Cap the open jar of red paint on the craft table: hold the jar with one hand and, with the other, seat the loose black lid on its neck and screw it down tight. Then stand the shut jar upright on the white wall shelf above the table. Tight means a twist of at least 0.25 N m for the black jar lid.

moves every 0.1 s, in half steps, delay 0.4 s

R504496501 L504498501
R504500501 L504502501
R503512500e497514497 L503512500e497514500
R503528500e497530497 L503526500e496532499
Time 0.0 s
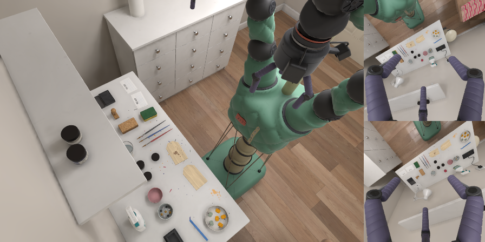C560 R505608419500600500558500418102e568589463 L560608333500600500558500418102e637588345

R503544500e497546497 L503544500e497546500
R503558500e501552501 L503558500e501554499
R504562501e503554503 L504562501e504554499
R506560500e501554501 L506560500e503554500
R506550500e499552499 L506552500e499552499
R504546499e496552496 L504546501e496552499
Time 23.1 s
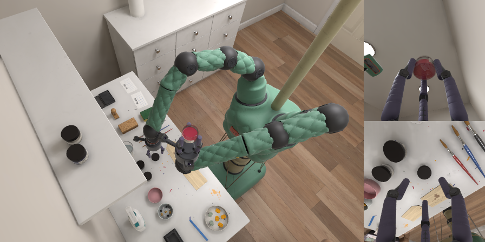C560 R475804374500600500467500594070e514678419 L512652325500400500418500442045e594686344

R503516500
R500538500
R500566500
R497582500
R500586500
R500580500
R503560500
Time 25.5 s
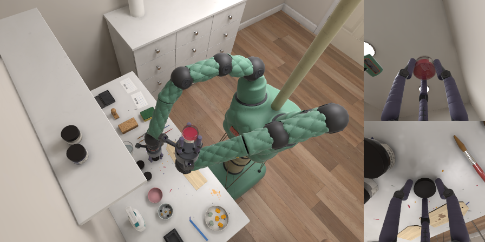C560 R475826374500600500467500594048e510696416 L512652325500400500418500442045e594686343

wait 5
R503472500
R503444500500498503500
R501406499500496503500
R503380500500494500500
R504362499
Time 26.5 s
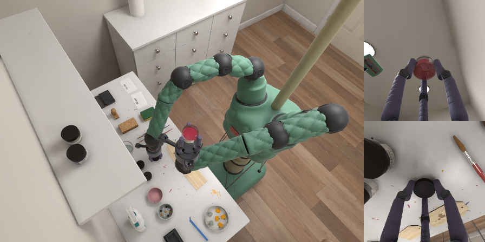C560 R475826374501600500467500594047e510696416 L512652325500400500418500442045e594686343

R506356500501494499500
R507354501501494499500
R509352503501494499500
R511352503501494499500
R513352501500494497500
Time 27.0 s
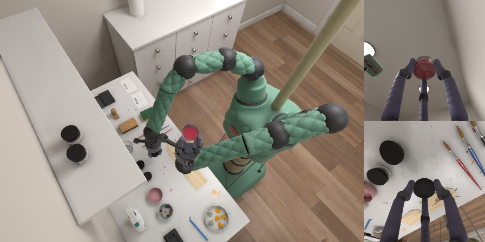C560 R474806374499600499464500593047e513682418 L513652325500400500418500442045e594686343

R514352503501494499500
R514352503500494497500
R514352503500494500500
R514352503500492500500
R514352503
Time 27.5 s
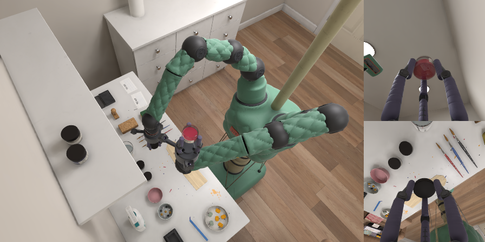C560 R476778374500600500461500592047e521661424 L512652325501400500418500442045e594686343

R514352503501494499500
R513352504500494497500
R514352503500494497500
R514352503501494499500
R513352501501494499500 L503498503
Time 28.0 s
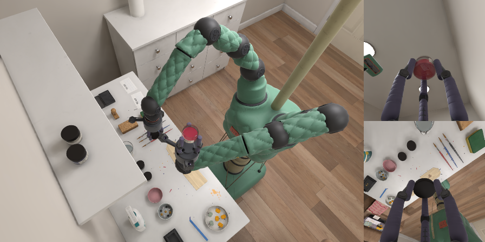C560 R478749375499600500457500590047e531646430 L513652325500400500418500442045e594686343

R513352501500494500500 L496508518
R513354501500494500500 L485522538
R513354501500494500500 L472538564
R511352500500492500500 L461552584e458546538
R511354500 L455560596e453560546
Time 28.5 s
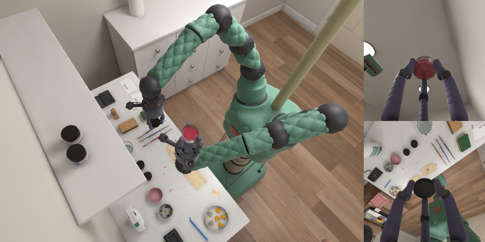C560 R480720376500600500453500588047e540636435 L512652325500400500418500442045e594686343

R511354497501494499500 L451562603e450566552
R511354497501494499500 L450560604e447562552
R513354493501494499500 L448554606e443560553
R514356488500494500500 L444542607e443548553
R517366480500494500500 L440530606e436538552
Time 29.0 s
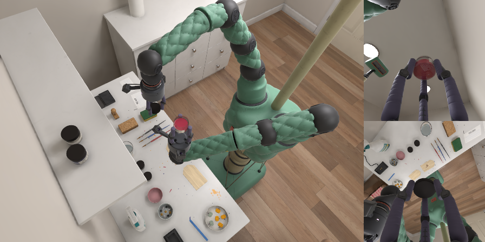C560 R482691376499600499449500586047e546632437 L505661339501400500418499442045e588692349

R528402466500494500500 L442516594e439526546
R536446454 L453508577e448512536
R533480460501496499500 L471502547500500497500
L488498524
hold
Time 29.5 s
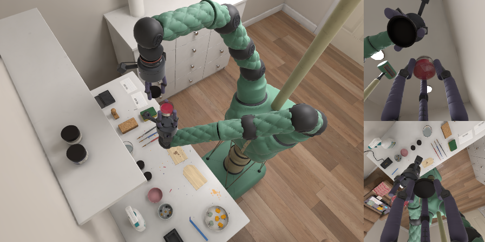C560 R483663374500600499446500584047e546632430 L493671360501400500418499442045e577702360

hold
hold
hold
hold
hold
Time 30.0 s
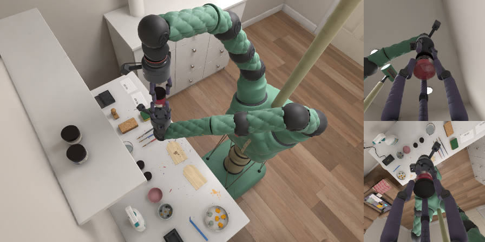C560 R488659368500600500444500583047e546634423 L488672368500400500418500442045e571704365

L506494497
hold
hold
L504496499
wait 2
R506506500
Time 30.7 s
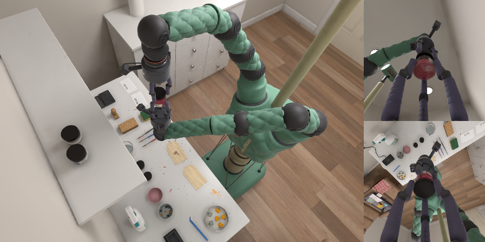C560 R487659368500600500444500583047e546634423 L488672368500400500418500442045e571703364

R506516500
R506522500
R506520500
R506520500
R504518499500508500500
R504512499500544500500
R504508499501588501500
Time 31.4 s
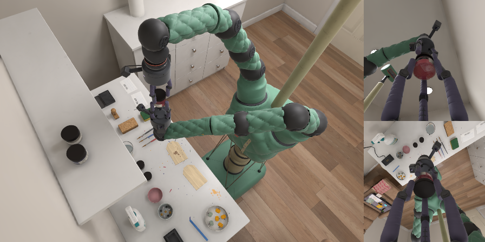C560 R488662368501600500444500583047e546633424 L488672368500400500418500442045e571703364

R504506499501622501500
R506504500501638501500
R506504500501644501500
R504504499501646501500
R504504499501648501500
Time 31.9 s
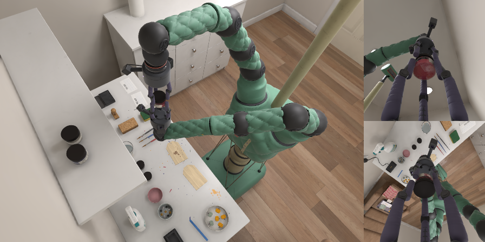C560 R487664368501600499468501595047e547632426 L487673368500400500418500443045e571704365

R504504499501648499500
R504504499501648499500
R504504499501646499500
R504504499501646501500
R504504499501648501500
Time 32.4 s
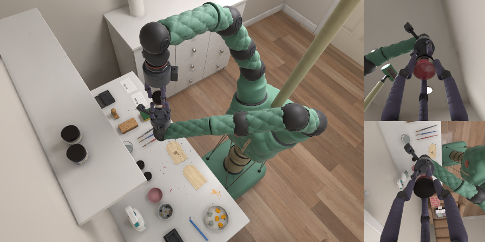C560 R488664368500600499561501579047e547632427 L488673368500400500418500442045e570704365

R506504500500648500500
R506504500500648500500
R504504499500646500500
R504504499501646499500
R504504499501648499500
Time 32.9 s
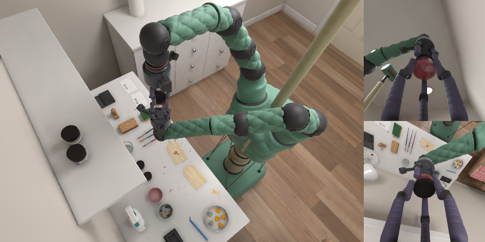C560 R488664368500600500600500490047e547632426 L488673368500400500418500442045e571704364

R504504499501648499500
R504504499500648500500
R506502500500648500500
R506502500500648500500
R504502499500646500500
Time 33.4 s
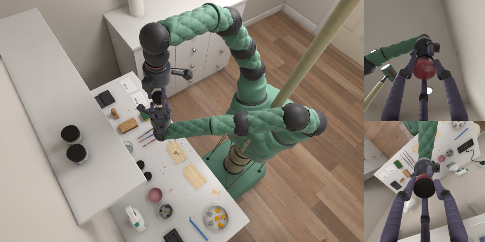C560 R488664368500600500545500411047e547632426 L488673368500400500418500442045e571704364

R504504499500646500500
R504504499500646500500
R504502499500648500500
R504502499500648500500
R504500499500648500500
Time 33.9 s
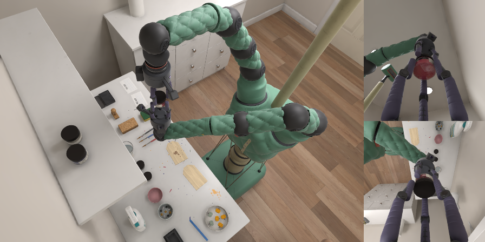C560 R488664368500600500449500414047e547632426 L488673368500400500418500442045e571704364

R504502499501644501500
R504502499501630501500
R504502499501608501500
R503500500500574500500
hold
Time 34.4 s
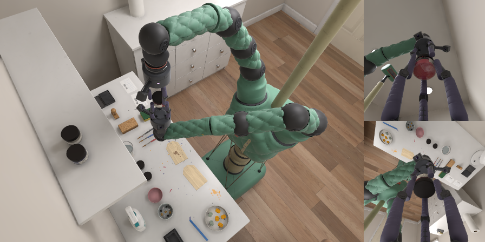C560 R488664368501600499400501498047e547633426 L488673368500400500418500443045e571704364

hold
R504502499
hold
hold
R504500499501508501529
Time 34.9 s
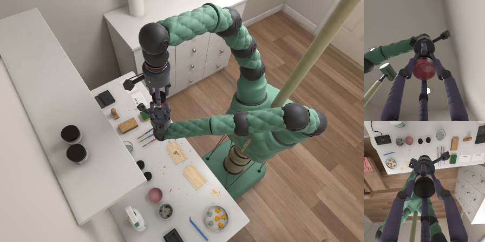C560 R488664368501600500413501550047e547633426 L488672368500400500416500445045e571704364

hold
hold
R503500500500508500500
hold
hold
R506496500500478500500
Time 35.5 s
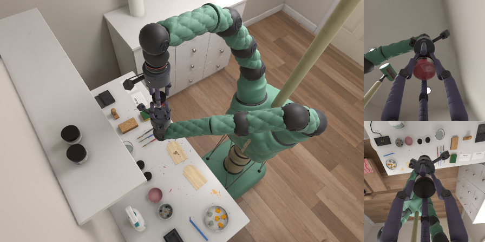C560 R488665368500600500414500552052e547633426 L487672368500400500417500444045e571704364

R506496500500434500500
R506496500500394500500
R504496499499368501500
R504498499499368501500
R504498499500382500500
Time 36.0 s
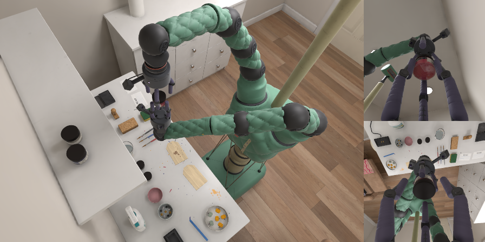C560 R487665368501600500413501549076e547633426 L488672368500400500418500442045e571703364

R504496499499412507500
R503492497492448520500
R501490499485476533500
R503490500481492540500
R501492501480498541500
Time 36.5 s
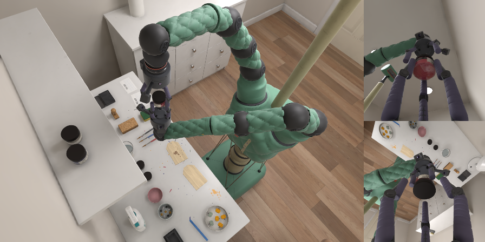C560 R488665368500600500405500469076e547633426 L488672368500400500418500442045e571703364

R499494499480500541500
R499496496480500541500
R499496496480500541500
R500494497477500541500
R501492499477500541500
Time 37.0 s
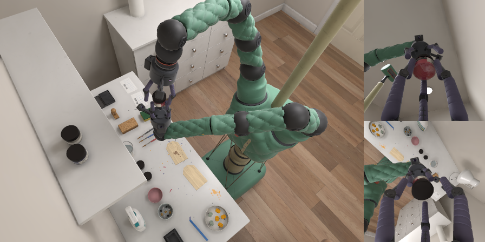C560 R487664368479597489414476456076e555627437 L488672368500400500418500442045e571703364

R501494499477500541500
R503494497480500541500
R501494496480500541500
R501492496480500541500
R503492497480498539500
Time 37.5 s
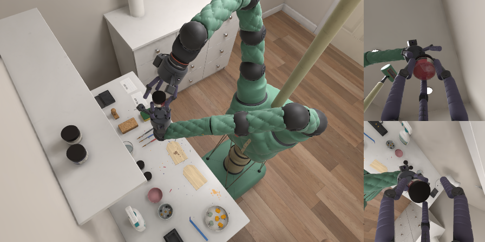C560 R486664367453585476425447462076e565623451 L488672368500400500418500442045e571704364

R504494499481498534500
R504494499486498526500
hold
hold
R504498499
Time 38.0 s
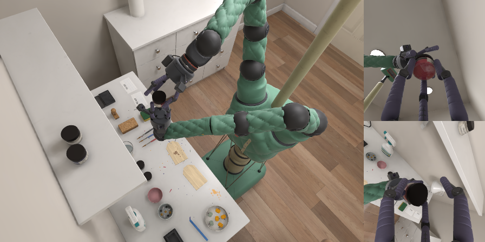C560 R485663367432564465443423471076e572623462 L488672368500400500418500442045e571704364

R506496500500500500460
R506496500500500500460
R506496500500500500460
hold
hold
R503496500500500500460
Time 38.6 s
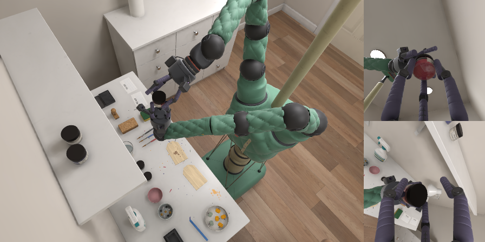C560 R485663367427556462450417474076e574624465 L488672368500400500418500442045e571704364

R503496500500500500460
R503496500500500500460
R504496499499500501460
hold
hold
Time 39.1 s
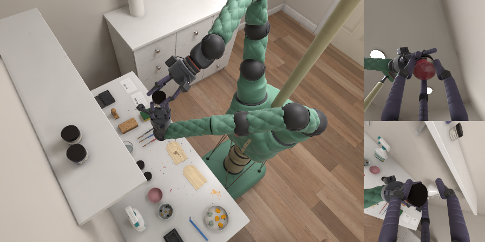C560 R485663367427556462450417474056e574624465 L488672368500400500418500442045e571704364

hold
hold
hold
hold
hold
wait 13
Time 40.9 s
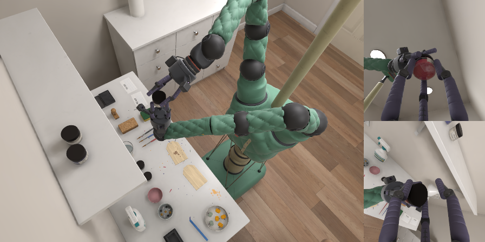C560 R485663367427556462450417475056e574624466 L488672368500400500418500442045e571704364

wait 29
L504498501500500500530
hold
hold
hold
L504496499
hold
R503492500
R503470500
R497448500
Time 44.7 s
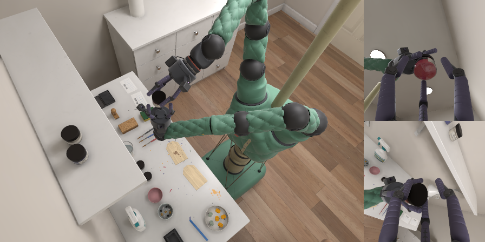C560 R485663367427556462450417475056e574624466 L487672368500400500418500442075e571704364

R473428505
R442424508
R410434513 L504496499
R389448515501500501500
R377456518
R373460517
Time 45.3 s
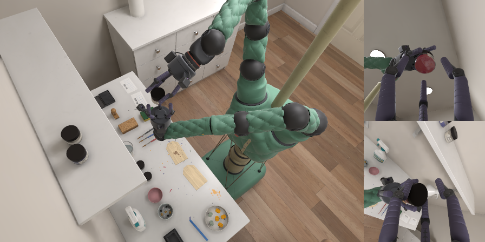C560 R484657367426556462450417475056e574624465 L488672368500400500418500442075e571704364

R370462511
R370468500
R372476480
R375484460
R381494441
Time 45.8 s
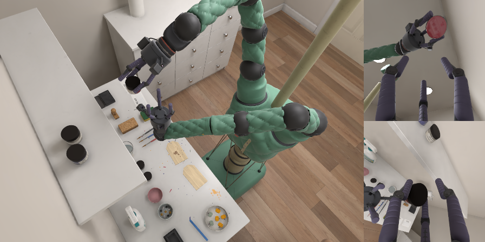C560 R462647370427557462450418474056e566623457 L487672368499400500418501442075e571704364

R388498431
R407500435
R428500448
R458500465
hold
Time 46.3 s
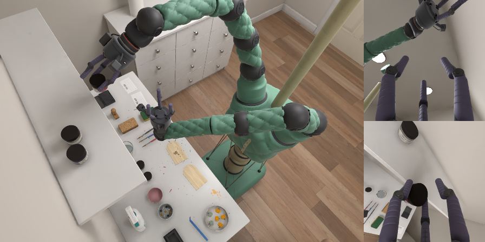C560 R436643365427557462449418474056e548630440 L487672368499400500418501442075e571703364

hold
hold
hold
hold
hold
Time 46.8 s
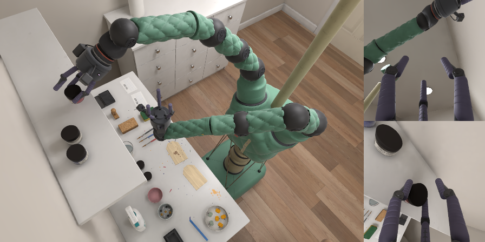C560 R421644356427556462450417474056e535642423 L487672368499400500418501442075e571703364

hold
R508496500
hold
hold
hold
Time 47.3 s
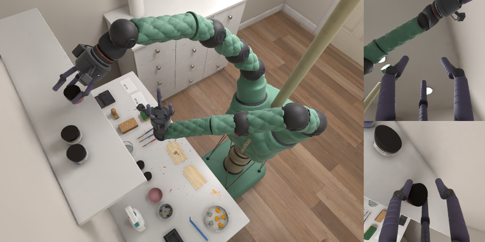C560 R421644356426556462450417474056e535642423 L487672368500400500418500442075e571703364

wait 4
R506502500
R506512500
R506522500
R506530500
R506530500
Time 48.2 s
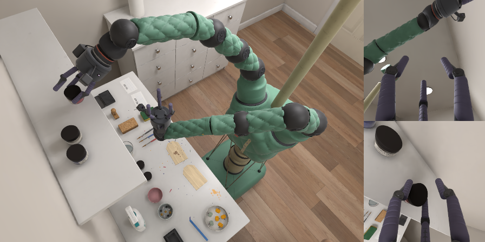C560 R422644356426556462450417474056e535642423 L487672368500400500418500442075e571703364

R504524501
R506516500
hold
hold
hold
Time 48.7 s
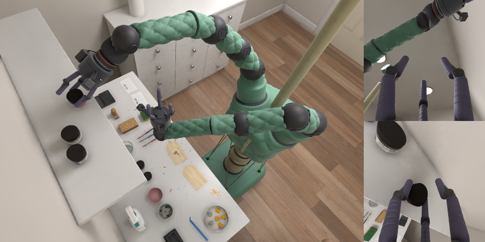C560 R422649356426556462450417474056e536641426 L487672368500400500418500442075e571703364

hold
R504498499500500500522
hold
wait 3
R504496501500500500500
R507494501
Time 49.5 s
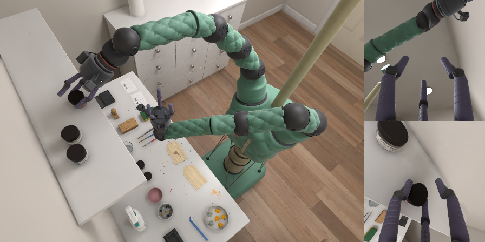C560 R422650356426556462450417475056e536640427 L487672368500400500418500442075e571703364

R520490508
R537482516
R561470529
R583458541
R596450548
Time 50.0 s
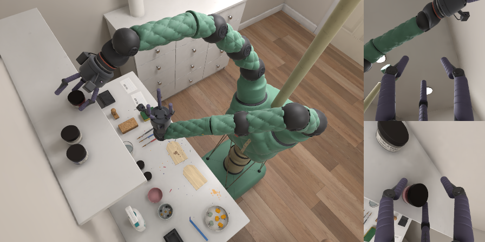C560 R422651356426556462450417474078e536640427 L487672368500400500418500442075e571703364

R601446548
R590450542
R576458534
R551472522
R530484512
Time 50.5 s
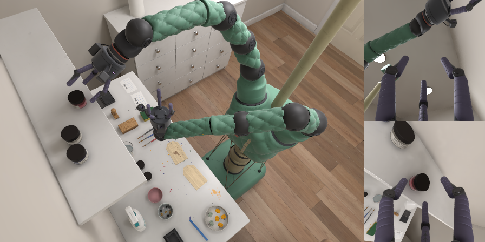C560 R433645361426556462451417475078e546632437 L488672368500400500418500442075e571703364

hold
hold
hold
hold
hold
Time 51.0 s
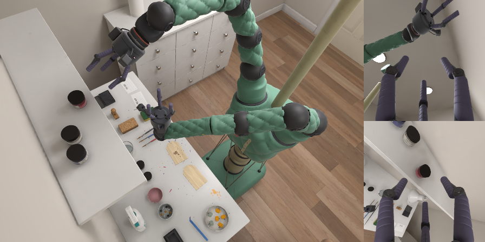C560 R446638368426556462450417475078e555626446 L488672368500400500418500442075e571704364

hold
hold
R504494499
hold
R506494500
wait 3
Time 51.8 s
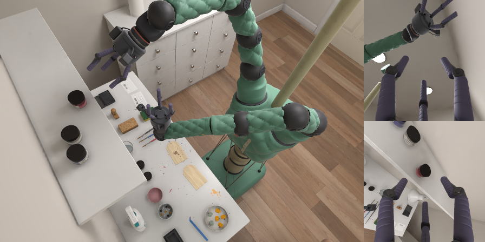C560 R446638368426556462450417474078e556626447 L487672368500400500418500442075e571703364

hold
hold
hold
hold
hold
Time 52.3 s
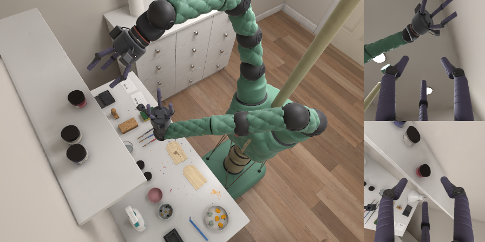C560 R446638368426556462450417474078e556626447 L487672368500400500418500442075e571703364

hold
hold
hold
hold
hold
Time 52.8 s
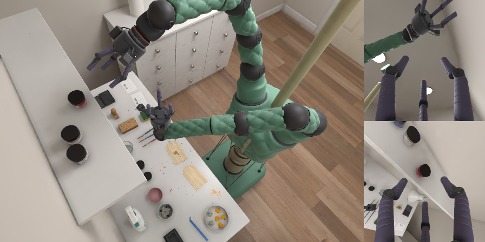C560 R446638368427556462450417474078e556626447 L487672368500400500418500442075e571703364

done
